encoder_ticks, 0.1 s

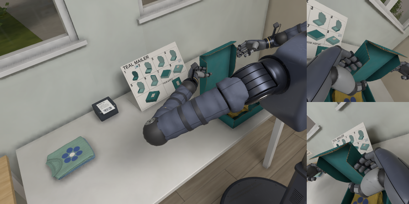R joints 91 63 -124 99 26 31 127, 513 -162 267, -21 93 -29, 98 22 1, 34, tips 15 22 125, 21 72 125, 4 71 125, -12 72 121, -27 74 110. L joints 33 64 -59 122 22 -9 117, 479 95 266, 6 -95 -30, -100 -6 -2, 34, tips 15 -23 124, 21 -72 126, 4 -71 125, -12 -72 122, -27 -74 109. Torso joints 783. Base. Camera -322 664 902, 74 -24 -63, -41 -90 -14
3089,2770,636,3178,2344,2404,3495,34,15,22,125,21,72,125,4,71,125,-12,72,121,-27,74,110,2419,2776,1380,3440,2296,1948,3377,34,15,-23,124,21,-72,126,4,-71,125,-12,-72,122,-27,-74,109,783,0,0,2048

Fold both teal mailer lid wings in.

3076,2771,642,3172,2337,2428,3473,34,16,22,125,21,72,125,4,71,125,-12,72,121,-27,74,110,2411,2780,1376,3436,2284,1979,3362,34,15,-22,125,21,-72,125,4,-71,125,-12,-72,122,-27,-74,109,783,0,0,2048
